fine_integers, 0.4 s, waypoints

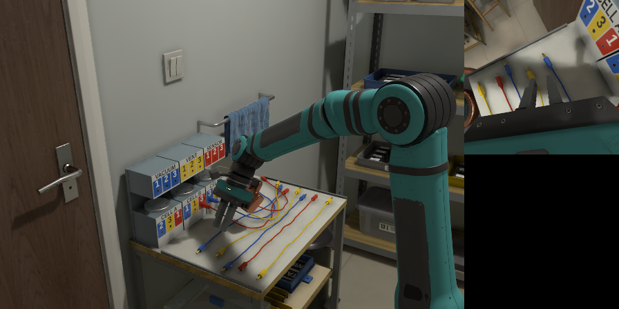R 661 105 68, -4 52 -85, 100 9 1, 20. Base. Camera -283 763 769, 74 -55 -39, -61 -79 -2
66119,10525,6814,-18130,-19912,-5174,2045,0,0,0

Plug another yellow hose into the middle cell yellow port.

63295,12428,4614,-14426,-22294,-4063,2045,-4,2,2
